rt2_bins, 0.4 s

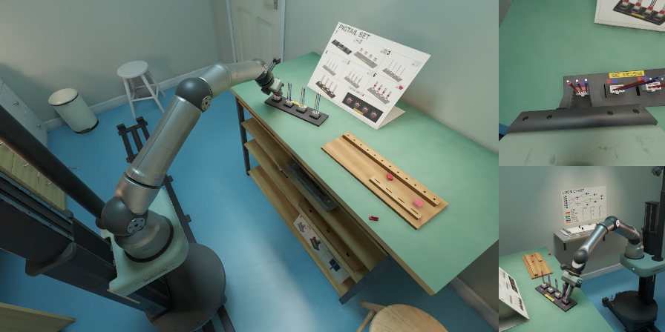R 777 335 53, 57 20 -80, 33 -94 0, 24. Base. Camera 224 -467 697, 26 58 -77, 87 -49 -8

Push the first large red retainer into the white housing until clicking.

0 128 129 132 128 128 128 254 128 128 128
